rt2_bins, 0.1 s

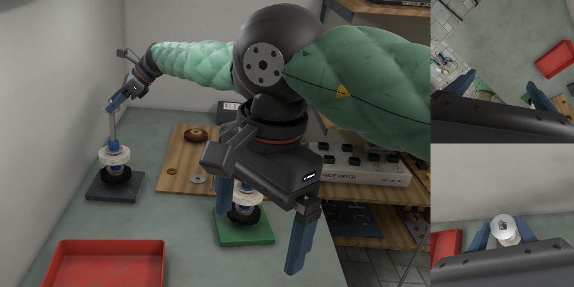R 660 -913 307, 60 -37 -71, -53 -85 0, 55. L 825 -125 475, 0 0 -100, 0 -100 0, 110. Base. Camera 1091 112 777, -56 -68 -48, -79 61 6

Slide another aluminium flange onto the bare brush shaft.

0 128 128 121 128 128 128 151 128 128 128 128 128 128 0 128 128 128
